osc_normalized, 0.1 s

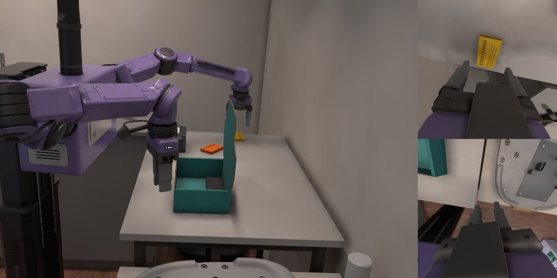R 368 -251 168, 2 -1 -100, 50 -87 2, 30. L 531 623 75, -3 17 -98, -98 -18 0, 79. Base. Camera 540 -1148 603, -7 94 -33, 99 9 6

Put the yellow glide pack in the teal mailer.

[0.000, 0.000, 0.000, 0.000, 0.000, 0.000, 0.36, 0.006, -0.002, -0.104, 0.000, 0.000, 0.000, -0.68, 0.000, 0.000, 0.000]
